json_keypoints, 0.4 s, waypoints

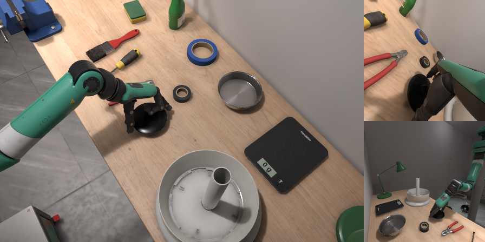R 812 1 35, 0 -34 -94, 100 0 0, 85, tips 21 -13 152, 21 130 153, 9 54 93. Camera 612 -419 837, 30 38 -87, 82 -58 3
{"arm": {"points": [811.5, 42.1, 148.1, 759.2, 1.0, 35.3, 864.1, 0.6, 35.6], "thumb": [21.1, -13.2, 152.0], "index": [21.4, 129.8, 152.6], "middle": [8.7, 54.3, 92.9]}}

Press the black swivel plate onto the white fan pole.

{"arm": {"points": [811.2, 42.4, 136.6, 759.1, 1.3, 23.7, 864.1, 1.1, 24.2], "thumb": [21.1, -13.5, 152.2], "index": [21.4, 129.7, 152.7], "middle": [8.9, 54.1, 93.4]}}
